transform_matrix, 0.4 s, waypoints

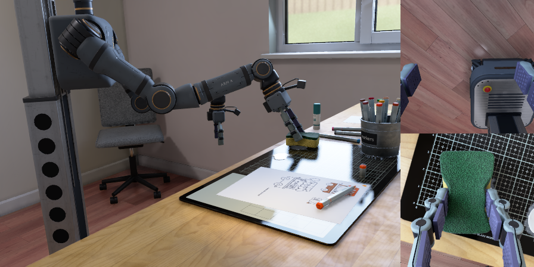R 720 -290 798, 44 -25 -86, -50 -87 0, 43. L 532 217 650, 0 0 -100, 0 -100 0, 106. Camera 327 -1429 1109, 7 97 -24, 99 -9 -6
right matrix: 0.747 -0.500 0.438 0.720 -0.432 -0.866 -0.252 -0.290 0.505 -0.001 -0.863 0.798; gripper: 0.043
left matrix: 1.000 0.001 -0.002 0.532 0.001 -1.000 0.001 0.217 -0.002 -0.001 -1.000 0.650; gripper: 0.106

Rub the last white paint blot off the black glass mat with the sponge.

right matrix: 0.747 -0.500 0.438 0.754 -0.432 -0.866 -0.252 -0.256 0.505 -0.001 -0.863 0.794; gripper: 0.042
left matrix: 1.000 0.001 -0.001 0.532 0.001 -1.000 0.001 0.217 -0.001 -0.001 -1.000 0.649
